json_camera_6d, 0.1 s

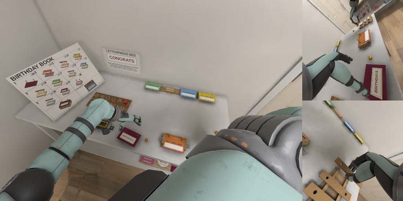R 326 214 666, -1 64 76, 27 -73 62, 14, tips 13 27 105, 18 54 105, 4 54 106. L -105 129 668, -1 64 76, -94 26 -23, 81, tips 13 10 103, 18 -89 104, 3 -90 105. Base. Head -40 49. Camera 1499, 1 -65 -76
{"right": {"position": [0.326, 0.214, 0.666], "rotation": [-0.963, -0.215, 0.162, 0.269, -0.734, 0.623], "gripper": 0.014, "thumb": [0.013, 0.027, 0.105], "index": [0.018, 0.054, 0.105], "middle": [0.004, 0.054, 0.106]}, "left": {"position": [-0.105, 0.129, 0.668], "rotation": [0.345, 0.720, -0.602, -0.938, 0.255, -0.232], "gripper": 0.081, "thumb": [0.013, 0.010, 0.103], "index": [0.018, -0.089, 0.104], "middle": [0.003, -0.090, 0.105]}, "base": [0.000, 0.000, 0.000], "head": [-0.698, 0.850]}

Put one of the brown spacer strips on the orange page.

{"right": {"position": [0.320, 0.200, 0.652], "rotation": [-0.963, -0.217, 0.160, 0.269, -0.739, 0.618], "gripper": 0.000, "thumb": [0.013, 0.034, 0.103], "index": [0.018, 0.050, 0.104], "middle": [0.004, 0.051, 0.105]}, "left": {"position": [-0.105, 0.129, 0.668], "rotation": [0.345, 0.720, -0.602, -0.938, 0.255, -0.232], "gripper": 0.081, "thumb": [0.013, 0.010, 0.103], "index": [0.018, -0.089, 0.104], "middle": [0.003, -0.090, 0.105]}, "base": [0.000, 0.000, 0.000], "head": [-0.697, 0.851]}
